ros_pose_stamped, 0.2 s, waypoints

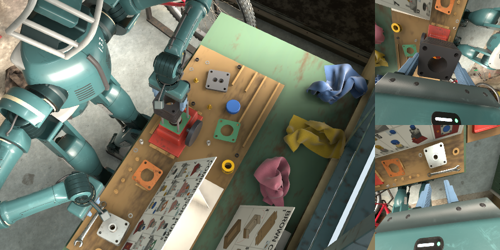R 304 -329 217, -1 0 -100, -2 -100 0, 32. L 354 55 301, -1 0 -100, -100 2 1, 82. Base. Camera 750 -527 1696, -20 35 -91, 87 48 -1
right_pose: {position: {x: 0.3038, y: -0.3294, z: 0.2166}, orientation: {x: -1.000, y: 0.009, z: 0.005, w: 0.002}}
right_gripper: {position: 0.0324}
left_pose: {position: {x: 0.3543, y: 0.0552, z: 0.3006}, orientation: {x: 0.699, y: -0.715, z: -0.001, w: 0.003}}
left_gripper: {position: 0.0817}
base: {forward: 0.0000, left: 0.0000, turn_left: 0.000}

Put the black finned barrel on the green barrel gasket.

right_pose: {position: {x: 0.3030, y: -0.3297, z: 0.2168}, orientation: {x: -1.000, y: 0.009, z: 0.005, w: 0.002}}
left_pose: {position: {x: 0.3533, y: 0.0644, z: 0.3031}, orientation: {x: 0.699, y: -0.715, z: -0.001, w: 0.003}}
left_gripper: {position: 0.0718}
base: {forward: -0.0001, left: 0.0000, turn_left: 0.000}
